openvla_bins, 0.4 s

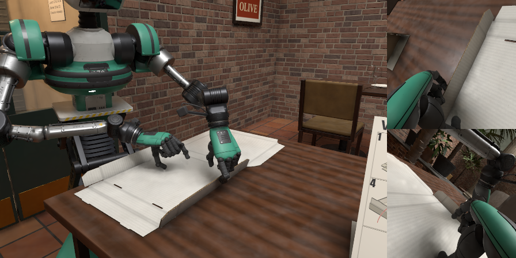R -59 104 891, 52 84 16, 84 -45 -31, 48, tips 15 4 119, 15 91 125, 6 44 74, -10 40 66, -21 39 59. L 64 130 796, -10 84 54, -35 -53 77, 34, tips 15 -13 109, 15 -82 110, 6 -44 74, -10 -40 66, -22 -39 59. Base. Camera 1182, 0 -95 -30

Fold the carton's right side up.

128 128 128 128 128 128 158 127 128 128 128 128 128 128 128 128 128 128 128 128 128 128 107 128 146 128 128 128 89 128 128 128 128 128 128 128 128 128 128 128 128 128 128 128 128 128 128
